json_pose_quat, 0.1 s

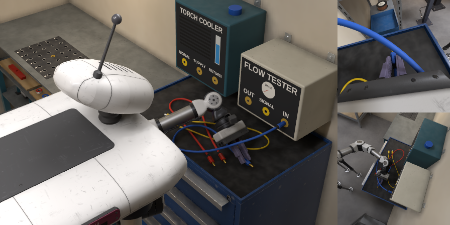R 704 60 991, -1 -77 -64, -100 2 0, 14. Base. Camera -299 -837 2143, 49 65 -58, 79 -62 -2
{"arm": {"position": [0.704, 0.060, 0.991], "rotation": [0.302, 0.634, -0.647, 0.298], "gripper": 0.014}, "base": [0.000, 0.000, 0.000]}

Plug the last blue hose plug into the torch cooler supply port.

{"arm": {"position": [0.705, 0.115, 1.004], "rotation": [0.278, 0.683, -0.594, 0.321], "gripper": 0.000}}
